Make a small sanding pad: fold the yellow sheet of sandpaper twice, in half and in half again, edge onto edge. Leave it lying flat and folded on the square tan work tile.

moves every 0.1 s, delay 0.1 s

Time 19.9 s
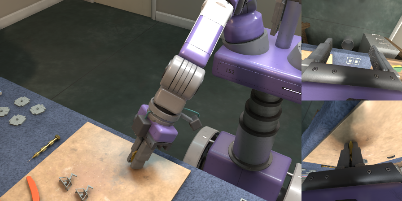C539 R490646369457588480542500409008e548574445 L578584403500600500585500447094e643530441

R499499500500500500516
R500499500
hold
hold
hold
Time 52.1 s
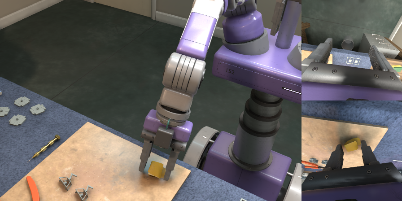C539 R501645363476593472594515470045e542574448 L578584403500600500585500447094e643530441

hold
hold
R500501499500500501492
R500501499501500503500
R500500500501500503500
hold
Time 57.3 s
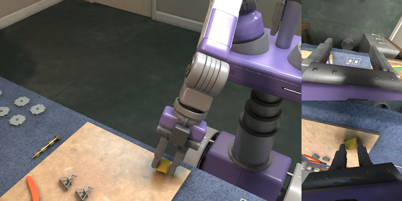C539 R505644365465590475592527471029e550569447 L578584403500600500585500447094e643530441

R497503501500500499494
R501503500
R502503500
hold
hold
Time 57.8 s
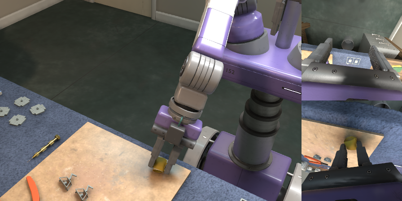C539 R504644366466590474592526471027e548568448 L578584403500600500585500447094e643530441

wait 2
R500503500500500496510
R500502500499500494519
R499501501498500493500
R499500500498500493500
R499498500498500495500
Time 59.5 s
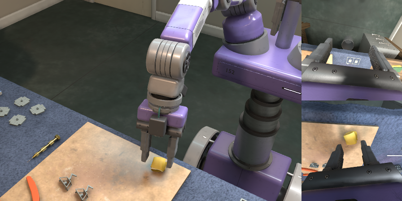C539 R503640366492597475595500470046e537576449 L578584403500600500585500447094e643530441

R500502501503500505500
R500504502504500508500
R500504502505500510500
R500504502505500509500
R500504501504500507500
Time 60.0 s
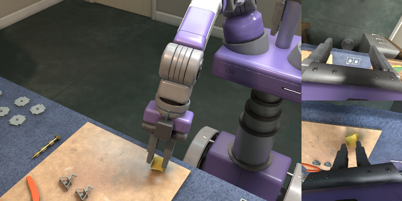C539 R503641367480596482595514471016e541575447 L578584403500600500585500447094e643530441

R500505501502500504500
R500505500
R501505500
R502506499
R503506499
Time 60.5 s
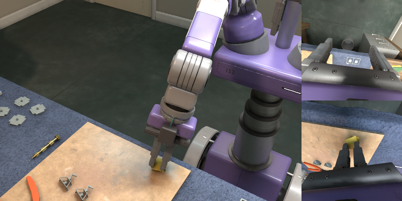C539 R503643367475596484594519471015e544576446 L578584403500600500585500447094e643530441

R503507499500500499500
R504508499499500495500
R505508499497500490500
R505509499496500487500
R504510499497500487500
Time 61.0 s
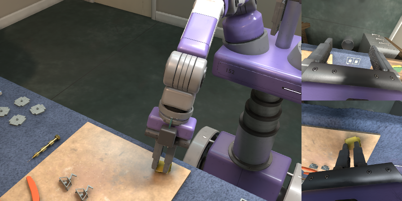C539 R505645366484597481595510470015e542577446 L578584403500600500585500447094e643530441

R503509499499500492500
R503508500500500496500
hold
R502508500
hold
R501505500
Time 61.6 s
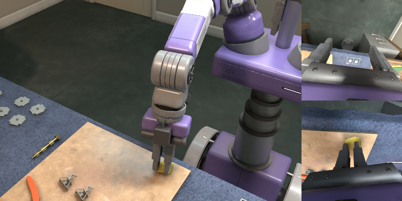C539 R506645366493597478595501470015e538578448 L578584403500600500585500447094e643530441

R500502500
R500499500
R501496500500500500515
R500493500
R500490500500500500531
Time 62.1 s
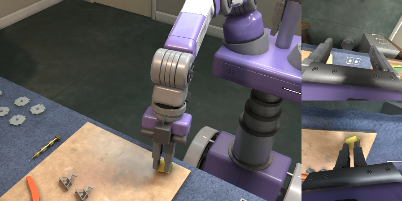C539 R506644366493597479595500470015e538578448 L578584403500600500585500447094e643530441

R500487500499500500500
R500488500498500500500
R500492500
hold
R500500500
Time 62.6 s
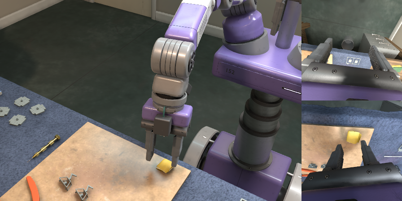C539 R506639366493597477595500470046e538575449 L578584403500600500585500447094e643530441

hold
hold
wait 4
R501501499500505500466
R502503498500511500500
R503504497500518500500
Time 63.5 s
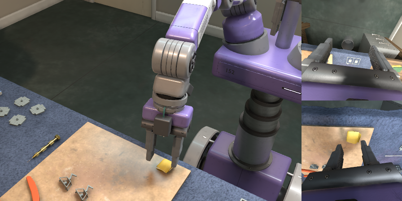C539 R506639366492597477594500465046e539575449 L578584403500600500585500447094e643530441

R504505497500523500500
R504504498500520500500
R503504499500514500500
R501504499500507500500
R501506500
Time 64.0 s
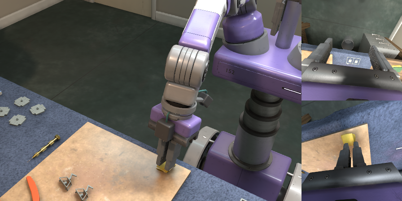C539 R508641365485597481578500437012e543577446 L578584403500600500585500447094e643530441

R501507500
R501507499
R501507499
R501507499
R501508500
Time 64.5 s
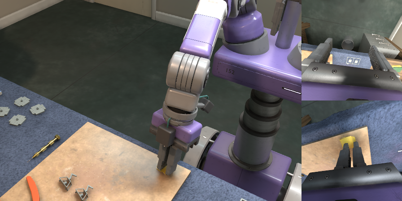C539 R508645365485597481578500437012e544578445 L578584403500600500585500447094e643530441

R501509499
R501508499
hold
hold
R501504500
R501501500
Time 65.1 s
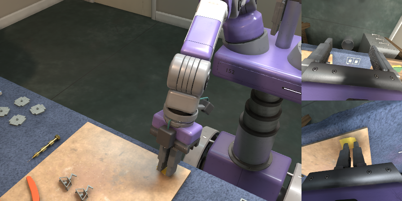C539 R508645365484597481578500437012e544578445 L578584403500600500585500447094e643530441

R501498499
R501495499
R500491500
R500487500
R501483501
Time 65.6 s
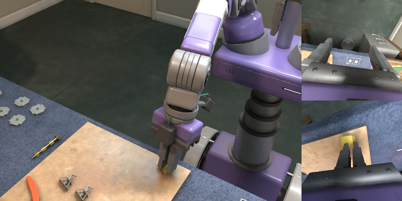C539 R508642365485597481578500437012e544578445 L578584403500600500585500447094e643530441

R503482503500500500520
R504482505499500501500
R506481508498500502540
R509475512496500503540
R512470515495500504540
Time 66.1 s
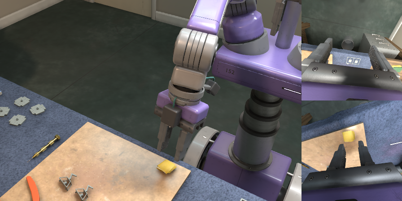C539 R511632367483596479578500437041e545569449 L578584403500600500585500447094e643530441

R511473514496500504540
R508481509497500502531
R504491504
hold
hold
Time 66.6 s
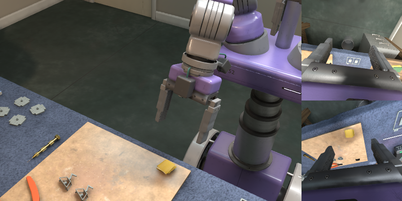C539 R515622372479594473578499437094e550553458 L578584403500600500585500447094e643530441

hold
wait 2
R496508495502501500460
R491518489503501500460
R486529482504501499460
R483534479505501498500
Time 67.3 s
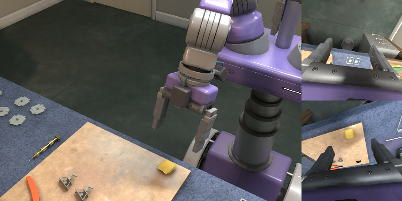C539 R512627369479595476577501436090e549558455 L578584403500600500585500447094e643530441

R486534483504501498460
R489529488503501499460
R495519493501500500460
R499513497500500500472
R500507499
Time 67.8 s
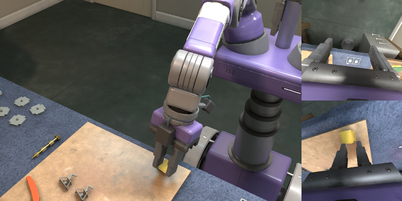C539 R507642363481597483576503435018e545584443 L578584403500600500585500447094e643530441

R500507499
R500506499
R501507499
R501506500
R501507500
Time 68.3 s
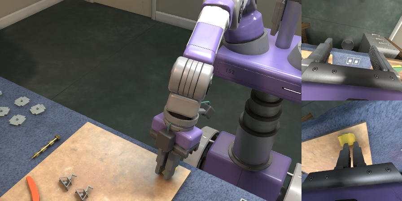C539 R507645362481597482576503435012e545585443 L578584403500600500585500447094e643530441

R501506499
hold
R501506500
hold
hold
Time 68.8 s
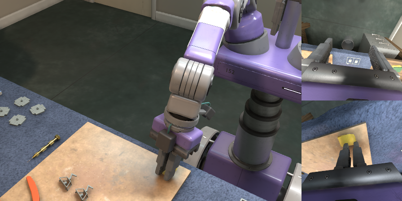C539 R507646362480596482576503435012e545585442 L578584403500600500585500447094e643530441

R501503500
R501500500
R501497500
R501494500
R501490499
R500486500
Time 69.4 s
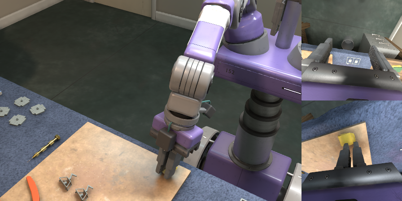C539 R507644362481597483576503435012e545584443 L578584403500600500585500447094e643530441

R501484502
R502481503500500501520
R505482505499500501500
R507481507497500501540
R509475511496500501540
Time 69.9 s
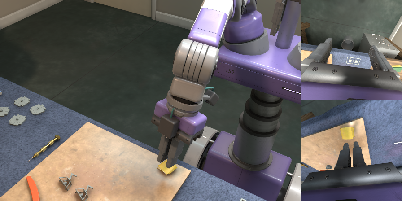C539 R508635363480596482576503435015e546578444 L578584403500600500585500447094e643530441

R512469515495500501540
R511473513495500502540
R508481510497500501535
R504491504
R500498501500500500500
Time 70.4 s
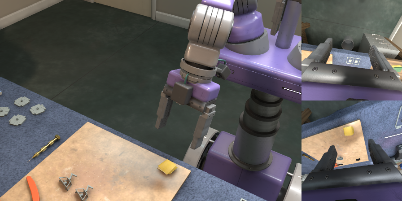C539 R514622370478594474576500435087e550557455 L578584403500600500585500447094e643530441

hold
hold
hold
R500500500
hold
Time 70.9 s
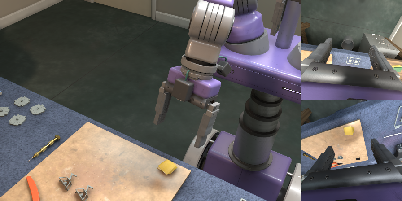C539 R514622370478594474576500435094e550556456 L578584403500600500585500447094e643530441

hold
hold
hold
hold
hold
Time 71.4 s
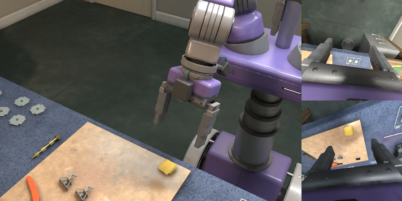C539 R514622370478594474576500435094e550556456 L578584403500600500585500447094e643530441

done
